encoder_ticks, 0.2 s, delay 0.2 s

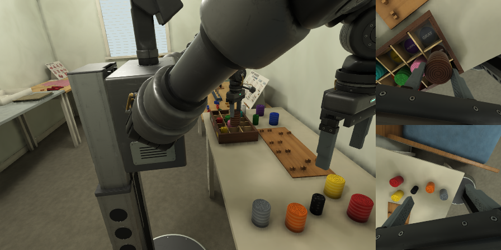R joints 150 46 -129 119 -79 37 -143, 420 -360 342, 0 0 -100, -90 -43 0, 110. L joints 117 51 -120 124 -73 9 112, 435 343 157, 0 0 -100, -75 -66 0, 53. Torso joints 714. Base. Camera 110 -680 571, 6 91 -41, 99 -10 -7
3750,2574,575,3406,1148,2466,421,110,3375,2626,682,3461,1215,2147,3321,53,714,0,0,2048

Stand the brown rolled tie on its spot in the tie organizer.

3750,2573,575,3406,1148,2467,422,110,3293,2619,670,3440,1252,2070,3307,49,714,0,0,2048
